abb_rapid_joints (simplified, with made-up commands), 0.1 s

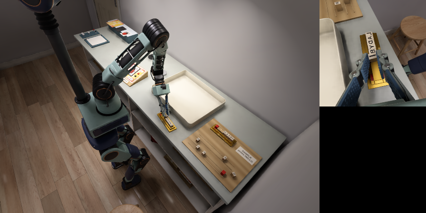R joints 19 44 31 128 110 -69 160, 335 -134 863, -19 -68 -70, -98 8 19, 19. Torso joints 359. Base. Camera -96 -673 1714, 38 54 -75, 83 -55 3
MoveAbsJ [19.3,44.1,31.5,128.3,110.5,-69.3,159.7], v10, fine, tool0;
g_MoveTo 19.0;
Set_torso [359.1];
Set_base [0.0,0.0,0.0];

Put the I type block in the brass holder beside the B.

MoveAbsJ [19.2,43.8,31.2,129.1,109.2,-68.2,161.7], v40, fine, tool0;
g_MoveTo 11.3;
Set_base [0.0,0.1,0.0];
